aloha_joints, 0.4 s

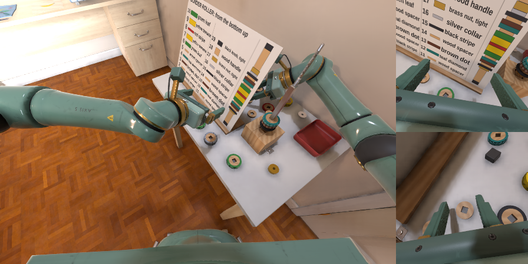R joints 63 37 -35 68 -117 85 -86, 669 -244 742, 26 66 -71, 93 -37 0, 49. L joints 96 29 -100 124 31 -66 -83, 538 -38 843, 66 -58 -47, -66 -75 -1, 110. Torso joints 168. Base. Camera 217 -3 1184, 53 -2 -85, -5 -100 0
[1.677, 0.513, -1.739, 2.170, 0.534, -1.153, -1.457, 1.00, 1.094, 0.645, -0.610, 1.182, -2.037, 1.490, -1.505, 0.44, 0.168, 0.000, 0.000, 0.000]

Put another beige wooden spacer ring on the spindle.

[1.677, 0.513, -1.739, 2.170, 0.534, -1.152, -1.457, 1.00, 1.068, 0.619, -0.614, 1.127, -2.025, 1.446, -1.544, 0.44, 0.168, 0.000, 0.000, 0.000]
